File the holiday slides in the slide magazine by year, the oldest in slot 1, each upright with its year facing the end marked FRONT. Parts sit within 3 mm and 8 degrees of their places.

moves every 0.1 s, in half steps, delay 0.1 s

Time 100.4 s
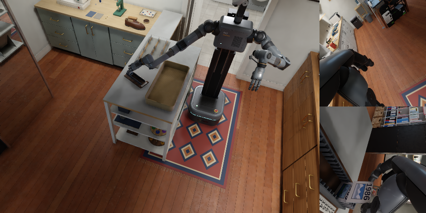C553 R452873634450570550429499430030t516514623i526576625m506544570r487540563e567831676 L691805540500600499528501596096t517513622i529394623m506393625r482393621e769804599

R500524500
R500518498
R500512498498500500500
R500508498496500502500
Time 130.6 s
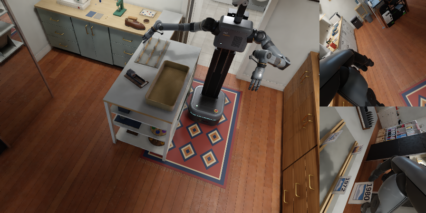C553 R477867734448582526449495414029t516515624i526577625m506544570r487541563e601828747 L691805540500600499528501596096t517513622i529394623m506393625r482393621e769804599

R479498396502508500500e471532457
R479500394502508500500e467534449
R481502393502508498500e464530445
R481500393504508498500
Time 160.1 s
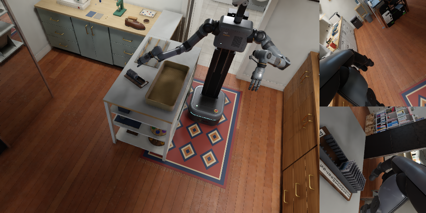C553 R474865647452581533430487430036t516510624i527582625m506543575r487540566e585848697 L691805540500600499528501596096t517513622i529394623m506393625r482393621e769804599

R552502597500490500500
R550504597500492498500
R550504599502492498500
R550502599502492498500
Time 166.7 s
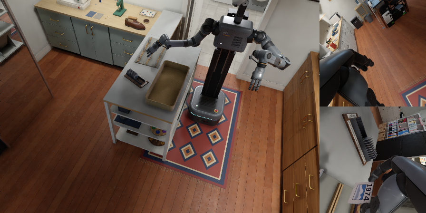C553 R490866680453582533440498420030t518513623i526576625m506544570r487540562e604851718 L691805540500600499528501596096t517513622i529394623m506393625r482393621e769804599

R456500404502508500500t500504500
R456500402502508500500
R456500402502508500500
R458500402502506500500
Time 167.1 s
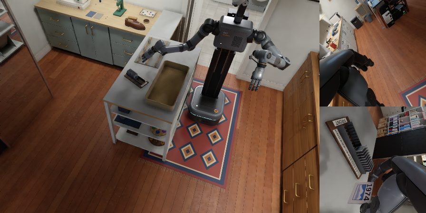C553 R481865659456581538435500424030t517513623i526576625m506544570r487540562e590851701 L691805540500600499528501596096t517513622i529394623m506393625r482393621e769804599

R458500402502506500500
R456500404502508500500
R459502410502508500500
R463506417502506500500
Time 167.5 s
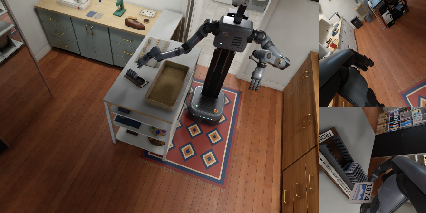C553 R471865639459581542430502428030t517513623i526576625m506544570r487540562e579844683 L691805540500600499528501596096t517513622i529394623m506393625r482393621e769804599

R471516435500504500500
R481528456
R490530477
R495518492
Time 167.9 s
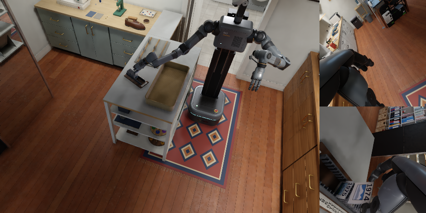C553 R465867624461581545427503431030t517513623i526576625m506544570r487540562e573836670 L691805540500600499528501596096t517513622i529394623m506393625r482393621e769804599

R500506498
R502502500500500500500t499503500
hold
hold
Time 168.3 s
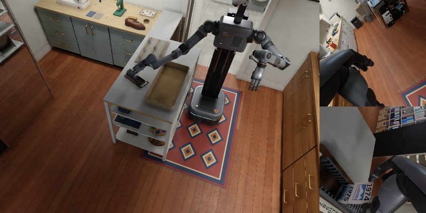C553 R464869623461581544428503431030t517513623i526576625m506544570r487540562e573836669 L691805540500600499528501596096t517513622i529394623m506393625r482393621e769804599

R498516502
R498530504
R498536502t501504500
R500532500
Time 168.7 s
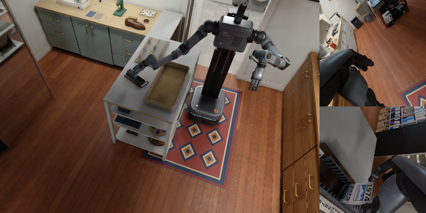C553 R464872624461581545428503431030t516513623i526575625m506544570r487540562e573836669 L691805540500600499528501596096t517513622i529394623m506393625r482393621e769804599

R500524500
R500518500
R500512500498498500500
R500506498496498502500
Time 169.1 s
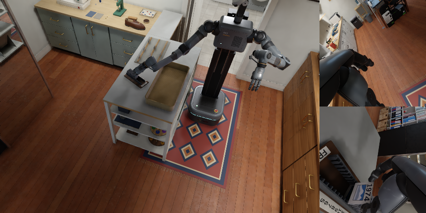C553 R464877624461581545428503431030t516513623i526575625m506544570r487540562e573836668 L691805540500600499528501596096t517513622i529394623m506393625r482393621e769804599

R500506502493500507500
R505508506489500509500
R507512507489500509500
R505516506491500509500
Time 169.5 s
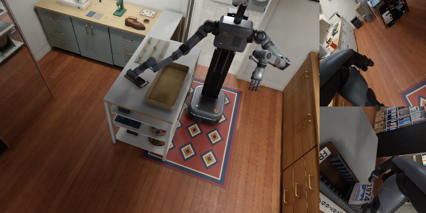C553 R464879624457581540428497431030t516513623i526575625m506544570r487540562e575839671 L691805540500600499528501596096t517513622i529394623m506393625r482393621e769804599

R502522504493500507500
R502524504
R500518502
R500514500
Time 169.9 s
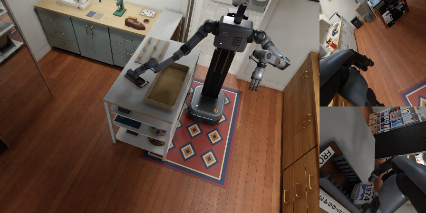C553 R465882624454581536428489431030t516513623i526576625m506544570r487540562e577842674 L691805540500600499528501596096t517513622i529394623m506393625r482393621e769804599

hold
hold
hold
Rt501503500i500497500
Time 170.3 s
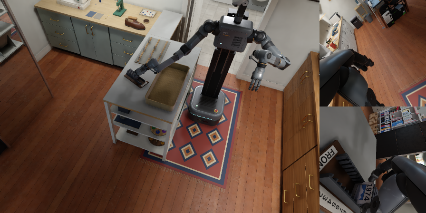C553 R465884624454581536428489431030t516513623i526576625m506544570r487540562e577841674 L691805540500600499528501596096t517513622i529394623m506393625r482393621e769804599

Rt500501500i500499500
Rt500499500i500501500
Rt500498500i500501500
Rt500498500i500502500
Rt500497500i500503500
Rt500498500
Rt500499500i500503500m500500502r500500502
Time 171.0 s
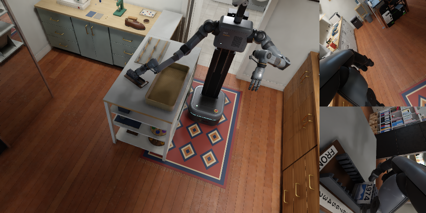C553 R465884624454581536429490431034t516511624i526579625m506544570r487540562e577841674 L691805540500600499528501596096t517513622i529394623m506393625r482393621e769804599

R500498500m500500503r500500503
R500484504t500501500m500500504r500500503
R501468510r500500502
R503450526
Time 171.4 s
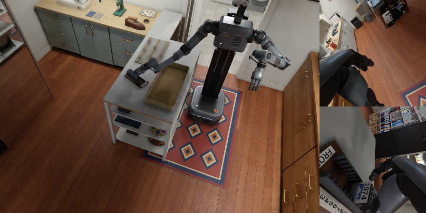C553 R465881625454581536429489431035t516510623i527581625m506543574r487540565e577842674 L691805540500600499528501596096t517513622i529394623m506393625r482393621e769804599

R505438548r500500501
R507438570
R509446586
R510464597500492500500
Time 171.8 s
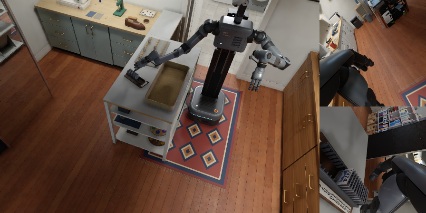C553 R466868637453581535429489431035t517511624i527581625m506543574r487540566e578844683 L691805540500600499528501596096t517513622i529394623m506393625r482393621e769804599

R511480605500484500500
R511492609500482500500
R511498607500484498500
R511502607500486498500
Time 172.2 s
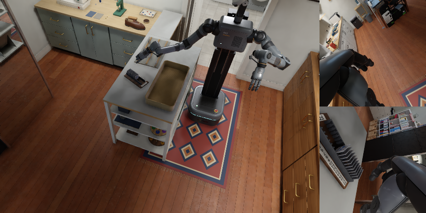C553 R469864659449581530437489423035t516511624i527581625m506543574r487540566e583846702 L691805540500600499528501596096t517513622i529394623m506393625r482393621e769804599

R511502607500486500500
R511504607500486500500
R511504609500488498500e528476580
R511502609500488498500e528470576
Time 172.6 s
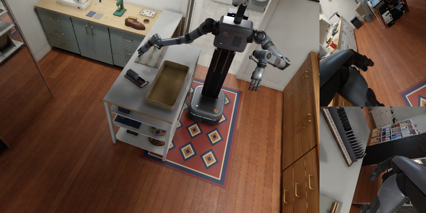C553 R471864682447581525445489417035t516511624i527581625m506543574r487540566e589843721 L691805540500600499528501596096t517513622i529394623m506393625r482393621e769804599

R513502607500486500500e528464574
R513502607500486500500e525458570
R511504609500486498500e523456564
R511512607500486498500
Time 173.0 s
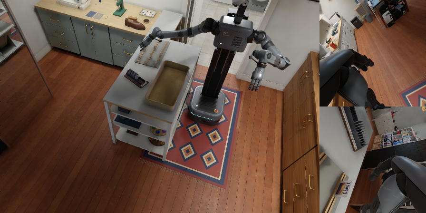C553 R474864705445581519454490412035t516511624i527581625m506543574r487540566e595836737 L691805540500600499528501596096t517513622i529394623m506393625r482393621e769804599

R511524603498486500500
R510542594498490500500
R510558581
R508558559
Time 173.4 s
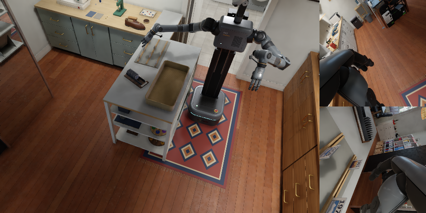C553 R476870726443581514462489408035t516511624i527581625m506543574r487540566e598829746 L691805541500600499528501596096t517513622i529394623m506393625r482393621e769804599

R504548536
R502528516
hold
hold
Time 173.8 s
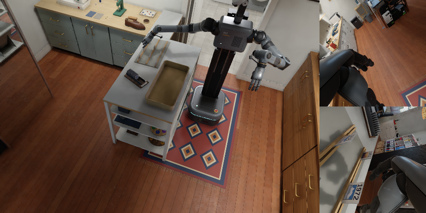C553 R476879733443581514462489408035t516511624i527581625m506543574r487540566e598830745 L691805540500600499528501596096t517513622i529394623m506393625r482393621e769804599

hold
hold
R500514502
R500526502
R500530502500500502500
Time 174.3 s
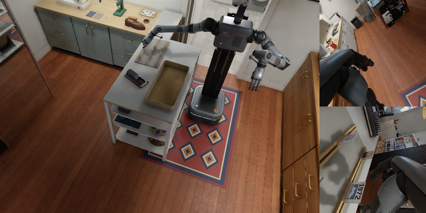C553 R477880734444581514462489408035t516511624i527581625m506543574r487540566e598830745 L691805540500600499528501596096t517513622i529394623m506393625r482393621e769804599

R500526500
R502518500
hold
hold
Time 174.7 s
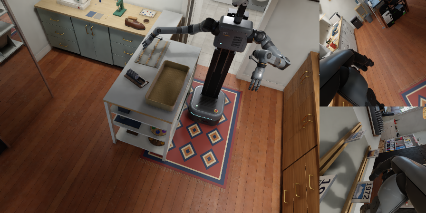C553 R477884734443581514462489408035t516511624i527581625m506543574r487540566e598832743 L691805540500600499528501596096t517513622i529394623m506393625r482393621e769804599

hold
Rt500505500i499495500
hold
Ri499495500
Rt500499500i500499500
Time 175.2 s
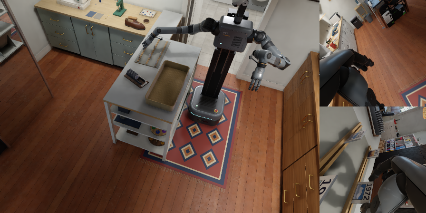C553 R477884734443581514462489408030t516514624i526578625m506543574r487540566e598832743 L691805540500600499528501596096t517513622i529394623m506393625r482393621e769804599

Rt501502500i500497500m500500499r500500499
Rm500500498r500500498
R498492500t501504500m500500497r500500497
R498476500t500504500i500497500m500500497
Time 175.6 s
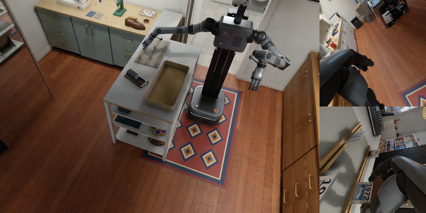C553 R477884734443581514462489408030t517514624i526577625m506544573r487540565e598832743 L691805540500600499528501596096t517513622i529394623m506393625r482393621e769804599

R490458501r500501498
R478444502
R472440485502502500500i500496499m500500499
R473448453502506498500
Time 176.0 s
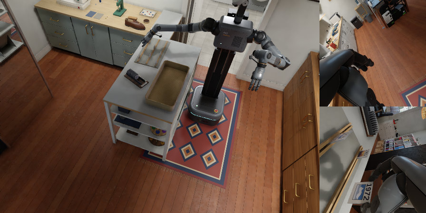C553 R474874734443581515461489408029t516514624i526577625m506544571r487541563e597829745 L691805540500600499528501596096t517513622i529394623m506393625r482393621e769804599

R478464422502508498500
R486482401504510500500
R493494392504512500500
R495498390502512498500e485536455
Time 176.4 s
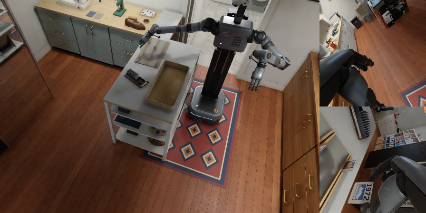C553 R470867716445581520456492411029t516514624i526576625m506544570r487541563e593828743 L691805540500600499528501596096t517513622i529394623m506393625r482393621e769804599

R495500392502512498500e480538446
R495500392504512500500e478536440
R495500392504510500500e475532436
R497498392504510500500
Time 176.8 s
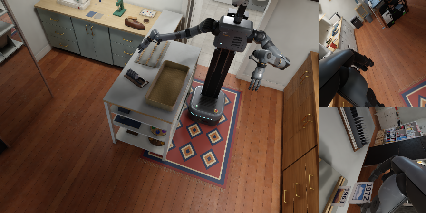C553 R469866693448581526448494415029t516514624i526576625m506544570r487541563e589836732 L691805540500600499528501596096t517513622i529394623m506393625r482393621e769804599

R497498394504512498500
R495498394504512498500
R495500394504510500500
R495500392504510500500
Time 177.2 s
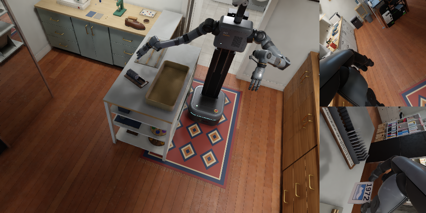C553 R468865670452581533441497420029t516514624i526576625m506544570r487541563e583841717 L691805540500600499528501596096t517513622i529394623m506393625r482393621e769804599

R495498392504512498500
R495498392502512498500
R495498394502510500500
R497498394504510500500
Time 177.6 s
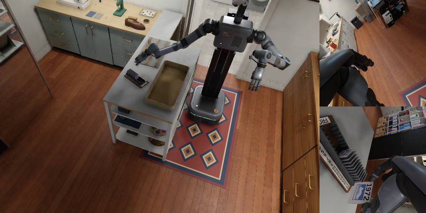C553 R467865647456581539434500425029t516514624i526576625m506544570r487541563e576842699 L691805540500600499528501596096t517513622i529394623m506393625r482393621e769804599

R498500398504510500500
R497504408502510500500
R497514428502508500500
R497528452
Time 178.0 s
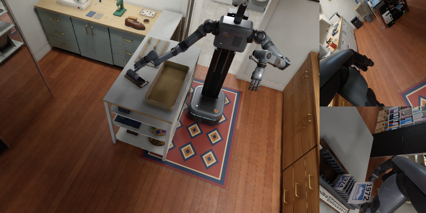C553 R466865626460581544428502431029t516514624i526576625m506544570r487541563e571837680 L691805540500600499528501596096t517513622i529394623m506393625r482393621e769804599

R499528474
R501516492
R500504498
hold
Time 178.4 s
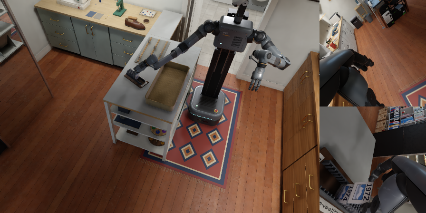C553 R466869622460580545427503431029t516514624i526576625m506544570r487541563e571835673 L691805540500600499528501596096t517513622i529394623m506393625r482393621e769804599

hold
R500516500
R500532502500502500500
R500536502
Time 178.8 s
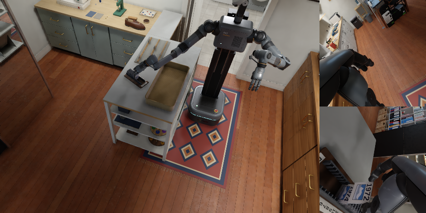C553 R466871622461580545427502431029t516514624i526576625m506544570r487541563e571835673 L691805540500600499528501596096t517513622i529394623m506393625r482393621e769804599

R500532500
R500526500
R500518500
R500510500498500500500
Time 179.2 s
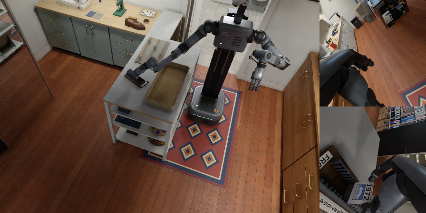C553 R466877622461580545427502432029t516514624i526576625m506544570r487541563e571836672 L691805540500600499528501596096t517513622i529394623m506393625r482393621e769804599

R500506498496500502500
R502506502493500507500
R505508506489500509500
R505512508489500509500
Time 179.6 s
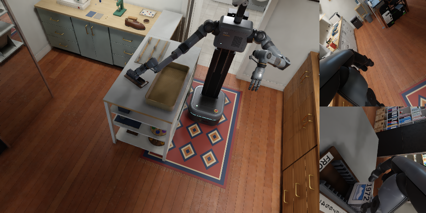C553 R466878622458581542427497432029t516514624i526576625m506544570r487541563e572837673 L691805540500600499528501596096t517513622i529394623m506393625r482393621e769804599

R505516506491500509500
R504522504495500507500
R502522502496500504500
R500518502
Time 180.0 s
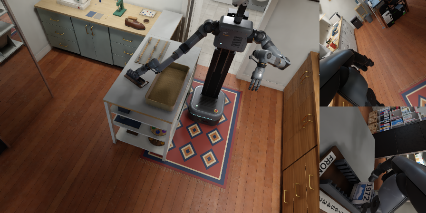C553 R467881622454581537427489432029t516514624i526576625m506544570r487541563e575841677 L691805540500600499528501596096t517513622i529394623m506393625r482393621e769804599

R500514502
R500508500
hold
hold
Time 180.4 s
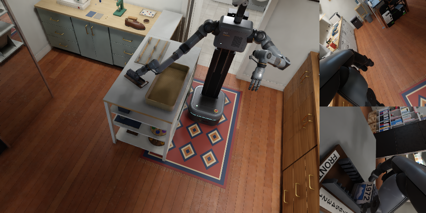C553 R467883623453581537427489432029t516514624i526576625m506544570r487541563e576841678 L691805540500600499528501596096t517513622i529394623m506393625r482393621e769804599

hold
Rt500502500i500499500
Rt500501500i500500501
Rt500499500i500501500
Rt500498500i500501500
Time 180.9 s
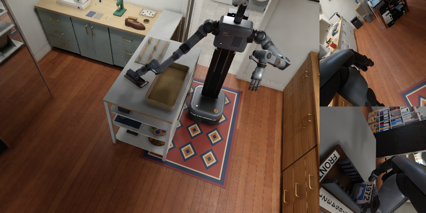C553 R467883623453581537427489432030t516514624i526578625m506544570r487541563e576841678 L691805540500600499528501596096t517513622i529394623m506393625r482393621e769804599

Rt500497500i500502499
Rt500497500i500503500
Rm500500501r500500501
Ri500502500m500500503r500499502
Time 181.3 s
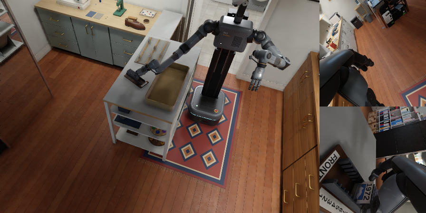C553 R467883623454581537427489432034t516511624i527580625m506544570r487541563e576841678 L691805540500600499528501596096t517513622i529394623m506393625r482393621e769804599

R502494502t501500500m500500504r500499503
R502478504r500499503
R512466517m500500502
R526456534
